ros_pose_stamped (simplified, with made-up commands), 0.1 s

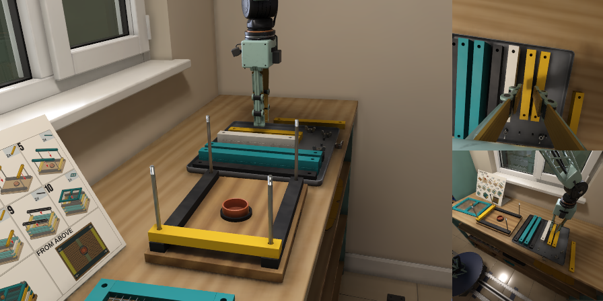R 917 -436 85, 0 0 -100, 49 -87 0, 33. Base. Camera -1 492 492, 71 -60 -37, -66 -75 -5
pose: {position: {x: 0.9168, y: -0.4357, z: 0.0848}, orientation: {x: 0.968, y: 0.251, z: 0.001, w: 0.001}}
gripper: {position: 0.0328}
base: {forward: 0.0000, left: 0.0000, turn_left: 0.000}

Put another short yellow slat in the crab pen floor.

pose: {position: {x: 0.9150, y: -0.4659, z: 0.0908}, orientation: {x: 0.968, y: 0.251, z: 0.000, w: -0.001}}
gripper: {position: 0.0358}
